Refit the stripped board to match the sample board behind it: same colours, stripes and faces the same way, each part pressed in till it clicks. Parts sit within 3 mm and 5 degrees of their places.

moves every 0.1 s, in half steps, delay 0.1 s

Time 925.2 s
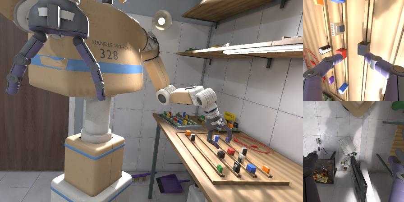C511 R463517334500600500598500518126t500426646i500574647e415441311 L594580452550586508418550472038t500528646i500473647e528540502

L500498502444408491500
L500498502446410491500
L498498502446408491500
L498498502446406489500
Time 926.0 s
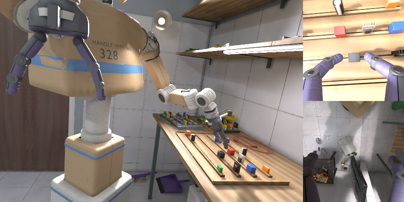C511 R463517334500600500598500518126t500426646i500574647e415441311 L594580452551586508515500401038t500528646i500473647e529539505

L498498502
Lt500499500i500501500
L498506500t500497500i500505499
L498516502t500499500i500501500
L498532502
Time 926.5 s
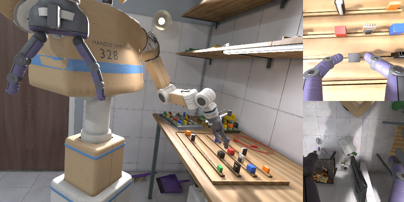C511 R463517334500600500598500518126t500426646i500574647e415441311 L594581452551586508516500401036t500527646i500474647e529539505

L498546502
L498544502
L498530502
L498514502
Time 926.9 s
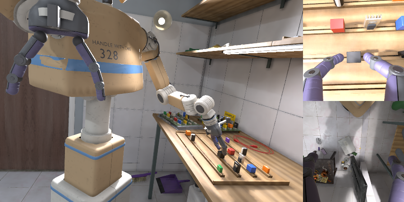C511 R463517334500600500598500518126t500426646i500574647e415441311 L594589452551586508516500401036t500527646i500474647e528540504

hold
hold
L498498502t500498500i500502500
Lt500495500i500505500
hold
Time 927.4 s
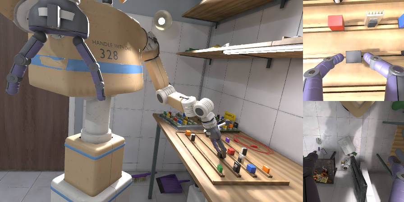C511 R463517334500600500598500518126t500426646i500574647e415441311 L594591452551586508515500401035t500526646i500474647e527540504

Lt500495500i500505500
Lt500495500i500505500
Lt500499500i500503500
Lt500490496i500516494
Lt500481492i500529486
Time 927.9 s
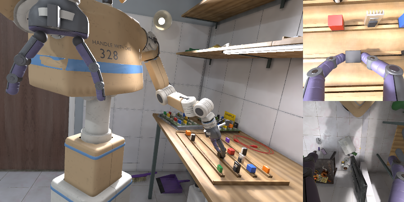C511 R463517334500600500598500518126t500426646i500574647e415441311 L594591452551586508515500401025t500521646i500479647e527540504

Lt500475488i500536480
L498488502i500535481
L498474502t500475488
L500452502
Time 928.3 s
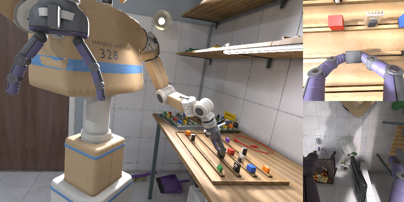C511 R463517334500600500598500518126t500426646i500574647e415441311 L594591452551586508515500401021t500519645i500481646e527540504

L500430504t500476489
L498432520
L495448542500498500500
L493470570500494500500
